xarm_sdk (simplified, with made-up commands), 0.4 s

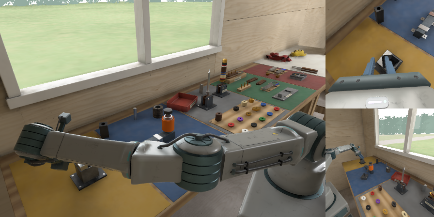R 652 341 926, 33 -55 -77, -88 -48 -3, 28. Base. Camera 127 644 1381, 48 -74 -46, -84 -53 -2
arm.set_servo_cartesian([651.7, 341.3, 925.9, -177.5, -39.8, -63.2])
arm.set_gripper_position(218)
base.move(0.0, 0.0, 0.0)

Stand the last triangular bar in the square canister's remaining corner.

arm.set_servo_cartesian([652.5, 339.9, 937.7, -177.3, -39.8, -63.3])
